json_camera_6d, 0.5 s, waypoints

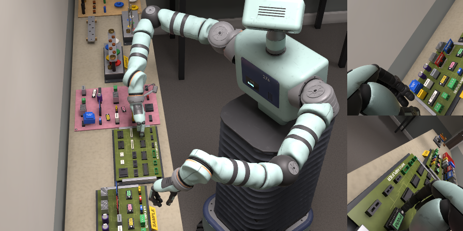R -124 60 1915, -2 75 66, 11 66 -75, 21, tips 13 16 104, 13 62 105, 6 37 53. L -27 244 1424, 0 74 67, 99 9 -10, 10, tips 13 -28 105, 18 -51 105, 4 -51 106. Base. Camera 2160, 0 -74 -67
{"right": {"position": [-0.124, 0.060, 1.915], "rotation": [0.993, -0.062, 0.097, 0.114, 0.656, -0.746], "gripper": 0.021, "thumb": [0.013, 0.016, 0.104], "index": [0.013, 0.062, 0.105], "middle": [0.006, 0.037, 0.053]}, "left": {"position": [-0.027, 0.244, 1.424], "rotation": [0.138, -0.662, 0.737, 0.990, 0.092, -0.103], "gripper": 0.010, "thumb": [0.013, -0.028, 0.105], "index": [0.018, -0.051, 0.105], "middle": [0.004, -0.051, 0.106]}, "base": [0.000, 0.000, 0.000]}

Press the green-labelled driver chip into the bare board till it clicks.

{"right": {"position": [-0.123, 0.050, 1.906], "rotation": [0.993, -0.079, 0.093, 0.122, 0.662, -0.739], "gripper": 0.022, "thumb": [0.013, 0.016, 0.105], "index": [0.013, 0.063, 0.105], "middle": [0.006, 0.037, 0.061]}, "left": {"position": [-0.027, 0.244, 1.424], "rotation": [0.138, -0.662, 0.737, 0.990, 0.092, -0.103], "gripper": 0.010, "thumb": [0.013, -0.028, 0.105], "index": [0.018, -0.051, 0.106], "middle": [0.004, -0.051, 0.106]}, "base": [0.000, 0.000, 0.000]}
